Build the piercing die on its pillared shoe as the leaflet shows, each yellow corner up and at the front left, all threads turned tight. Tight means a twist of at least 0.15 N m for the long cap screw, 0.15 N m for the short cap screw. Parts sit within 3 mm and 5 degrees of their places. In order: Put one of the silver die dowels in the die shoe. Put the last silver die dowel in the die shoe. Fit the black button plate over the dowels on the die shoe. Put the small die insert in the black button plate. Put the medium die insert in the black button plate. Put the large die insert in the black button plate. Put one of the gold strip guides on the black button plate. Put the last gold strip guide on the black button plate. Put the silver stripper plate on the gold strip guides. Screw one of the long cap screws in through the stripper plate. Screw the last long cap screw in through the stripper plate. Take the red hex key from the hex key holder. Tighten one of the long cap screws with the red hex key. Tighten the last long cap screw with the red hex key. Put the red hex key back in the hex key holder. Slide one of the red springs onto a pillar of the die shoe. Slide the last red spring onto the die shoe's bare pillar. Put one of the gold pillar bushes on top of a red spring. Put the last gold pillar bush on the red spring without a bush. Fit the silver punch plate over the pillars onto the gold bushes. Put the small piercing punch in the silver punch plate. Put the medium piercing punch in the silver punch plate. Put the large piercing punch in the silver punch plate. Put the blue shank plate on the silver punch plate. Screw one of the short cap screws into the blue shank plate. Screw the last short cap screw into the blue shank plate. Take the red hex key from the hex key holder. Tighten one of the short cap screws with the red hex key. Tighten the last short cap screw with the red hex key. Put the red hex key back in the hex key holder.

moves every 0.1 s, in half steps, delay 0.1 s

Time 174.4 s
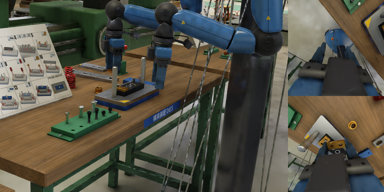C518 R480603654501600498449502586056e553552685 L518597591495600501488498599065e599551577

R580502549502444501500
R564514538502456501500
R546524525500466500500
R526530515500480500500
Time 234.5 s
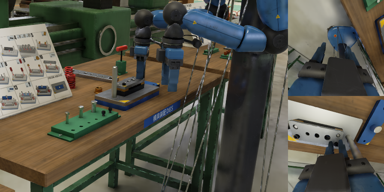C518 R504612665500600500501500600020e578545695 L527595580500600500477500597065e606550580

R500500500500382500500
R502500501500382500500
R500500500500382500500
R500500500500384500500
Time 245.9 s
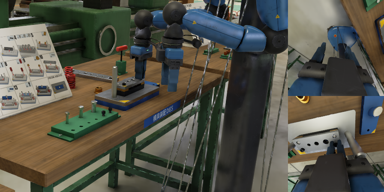C518 R504612665500600500550500587012e578545695 L527595580500600500477500597065e606550580

R504500498500616500500
R504500498498616499500
R502500497498618499500
R501500498500618500500
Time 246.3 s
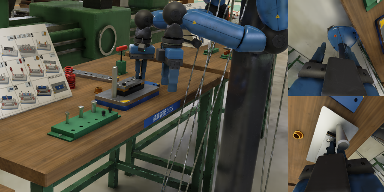C518 R504612665500600500600500505012e578544695 L527595580500600500477500597065e606550580

R501500498500618500500
R501500498500610500510
R501500498500568500508
hold
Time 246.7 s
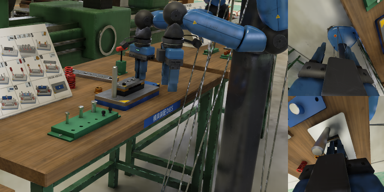C518 R504612665500600500567500426012e578545695 L527595580500600500477500597065e606550580

hold
R500500500500492500500
R500498500500450500500
R500498500500406500500
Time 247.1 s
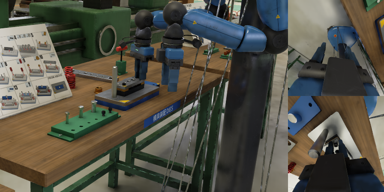C518 R504612665500600500561500421020e578545695 L527595580500600500477500597065e606550580

R500500500500386500500
R500500500500382500500
R500500500500382500500
R500500500498384499500
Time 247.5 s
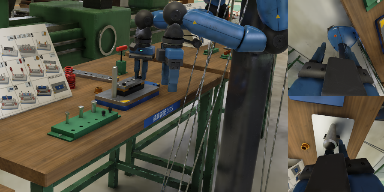C518 R504612665500600500599500489020e578544695 L527595580500600500477500597065e606550580

R500500500498384499500
R500500500500382500500
R500500500500382500500
R500500500500382500500
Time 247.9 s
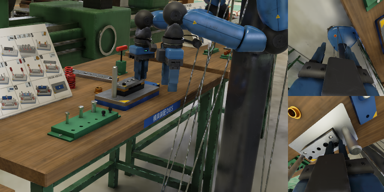C518 R504612665500600500578500562020e578544695 L527595580500600500477500597065e606550580

R500498500500382500500
R500498500500382500500
R500500500500384500500
R500500500500384500500
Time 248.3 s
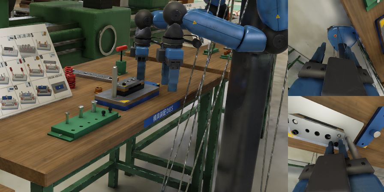C518 R504612665500600500489500599020e578545695 L527595580500600500477500597065e606550580

R500500500500382500500
R500500500500382500500
R500500500500382500500
R500500500500382500500
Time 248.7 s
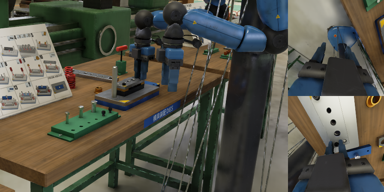C518 R504612665500600500422500563020e578545695 L527595580500600500477500597065e606550580

R500498500500384500500
R500498500500384500500
R500500500500382500500
R500500500500382500500
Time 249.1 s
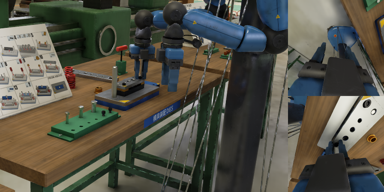C518 R504612665500600500402500478020e578545695 L527595580500600500477500597065e606550580

R500500500500382500500
R500500500500382500500
R500500500500384500500
R500500500500392500500
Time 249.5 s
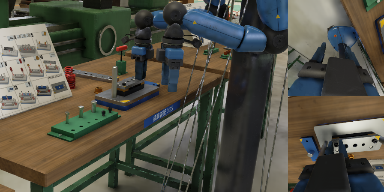C518 R504612665500600500467500406020e578545695 L527595580500600500477500597065e606550580

R500500500498432499500
R500498500498476499500
hold
R500500500
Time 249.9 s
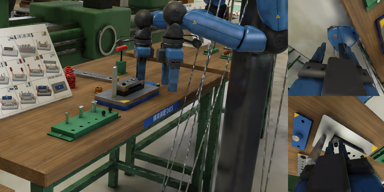C518 R504612665501600500519500402020e578545694 L527595580500600500477500597065e606550580

R500500500500500500480
hold
hold
hold
hold
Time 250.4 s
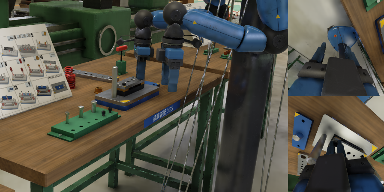C518 R504612665500600500519500402012e578545694 L527595580500600500477500597065e606550580

hold
R500500500500508500500
R500500500500550500500
R500500500500596500500
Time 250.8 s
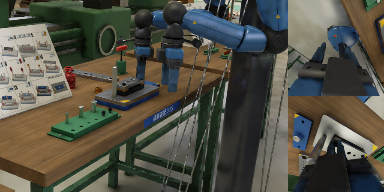C518 R504612665500600500511500401012e578545694 L527595580500600500477500597065e606550580

R500500500500614500500
R500500500502616501500
R500500500502616501500
R500500500500618500500
